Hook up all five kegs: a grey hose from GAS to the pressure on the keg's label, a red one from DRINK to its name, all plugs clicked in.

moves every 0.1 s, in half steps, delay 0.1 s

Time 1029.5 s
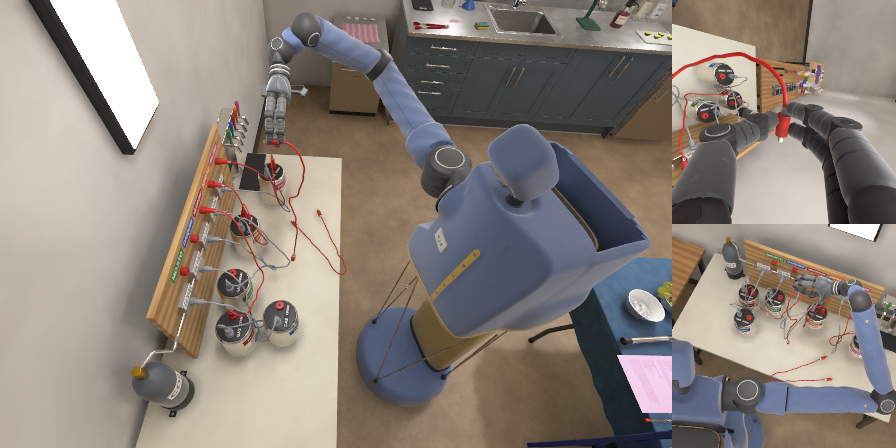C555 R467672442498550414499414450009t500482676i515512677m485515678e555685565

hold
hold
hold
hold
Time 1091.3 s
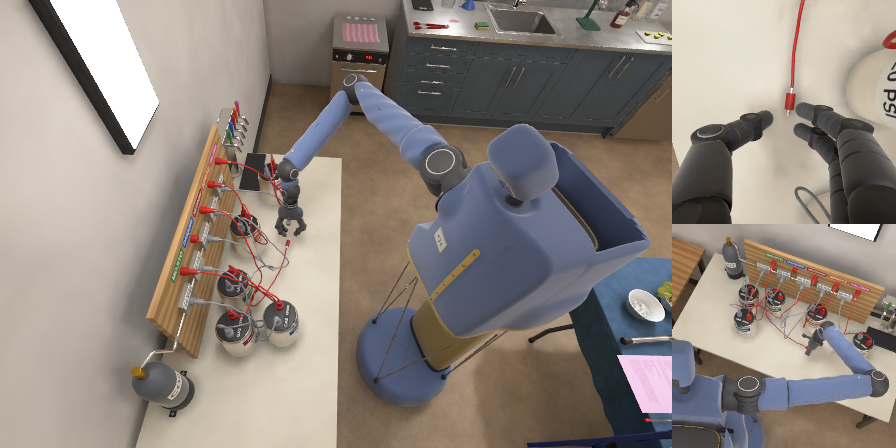C555 R467843473495599487401497512028t500474676i515524678m485524678e533708555

R492518494514496497500
hold
R500496500503500500500
hold
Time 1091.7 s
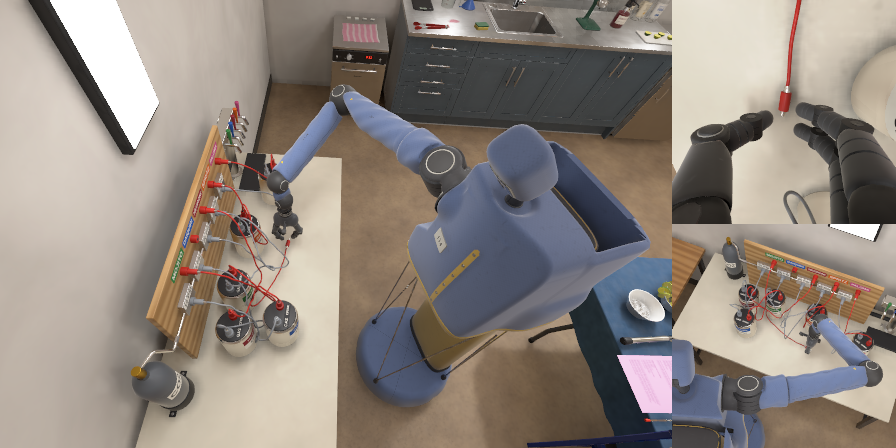C555 R463850472500600499400500508028t500474676i515524678m485524678e524714549

R500498497
hold
hold
R500506492500504500500
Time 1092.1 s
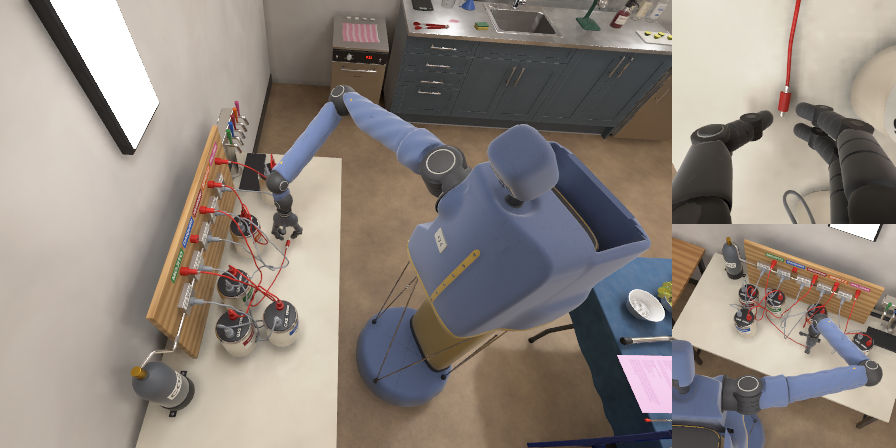C555 R463850472500600500400500508028t500474676i515524678m485524678e523714548

R500516480500508500500
R499524473500512500500
R499526473500512500500
R500526480500508500500
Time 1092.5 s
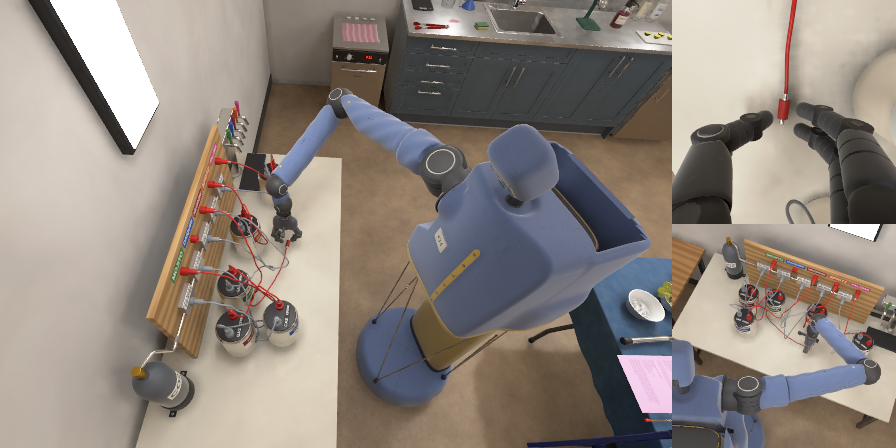C555 R463852470500600500401501512028t500474676i515524678m485524678e521717546

R502524493
R501522499
R503518500
R503512497
